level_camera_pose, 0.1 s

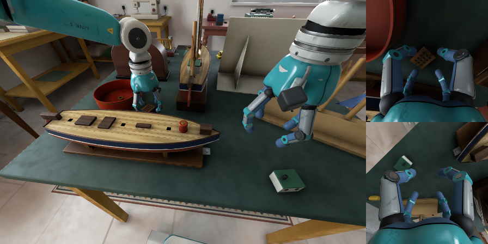R 168 187 182, 0 100 0, -8 0 100, 61, tips 0 -37 123, 37 0 123, 0 37 123, -37 0 123. L -117 292 383, 1 100 0, 53 0 85, 58, tips 0 35 123, 36 0 123, 0 -36 123, -36 0 123. Base. Head 12 44. Camera 319, 0 70 72, 100 0 0
R542547296500600500492500600061t500500500i500500500m500500500r500500500 L471573346501600500553500585058t500500500i500500500m500500500r500500500 B500500500 E500500

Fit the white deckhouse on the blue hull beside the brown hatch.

R542547296500600500492500600060 L471576346501600500553499585058t500501500
